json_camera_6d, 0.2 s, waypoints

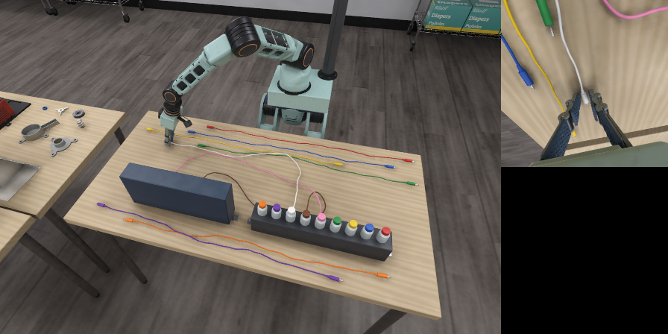R -366 -121 1328, -28 58 77, -22 74 -64, 22. Base. Camera 936, -3 -66 -75
{"arm": {"position": [-0.366, -0.121, 1.328], "rotation": [0.936, 0.343, 0.079, -0.217, 0.740, -0.636], "gripper": 0.022}, "base": [0.000, 0.000, 0.000]}

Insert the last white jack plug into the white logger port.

{"arm": {"position": [-0.366, -0.120, 1.329], "rotation": [0.938, 0.336, 0.085, -0.208, 0.742, -0.638], "gripper": 0.000}, "base": [0.000, 0.000, 0.000]}
